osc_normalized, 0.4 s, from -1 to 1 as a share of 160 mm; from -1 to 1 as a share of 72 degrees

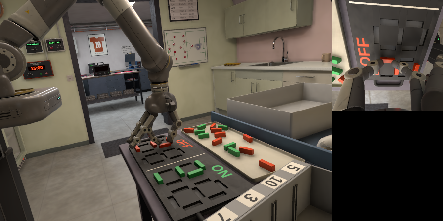R 521 -33 47, -4 0 -100, -99 -16 4, 20, tips 0 -24 175, 30 124 158, 0 20 177, -30 120 161. Camera 398 -765 337, 19 95 -24, 97 -22 -11

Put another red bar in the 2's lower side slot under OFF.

[0.002, 0.001, 0.008, 0.000, 0.000, 0.000, 0.42, 0.000, -0.036, 0.004, 0.000, 0.009, -0.009, 0.000, 0.038, 0.003, 0.000, 0.008, 0.001]
